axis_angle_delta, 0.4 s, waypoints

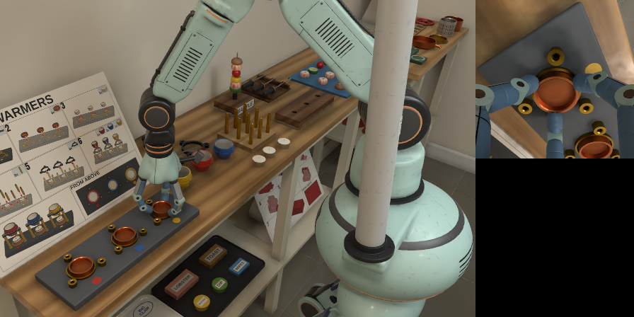R 367 267 37, 0 0 -100, -49 87 0, 41, tips 0 -27 146, 25 15 146, -25 15 146. Base. Camera -229 873 737, 45 -70 -55, -81 -58 6

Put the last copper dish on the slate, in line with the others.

position: 0.0 0.0 -0.1; rotation: -0.39 -0.92 0.07 0.1; gripper: 4.7; thumb: 0.0 -0.4 0.0; index: 0.3 0.2 0.0; middle: -0.3 0.1 0.0
base: 0.0 0.0 0.0
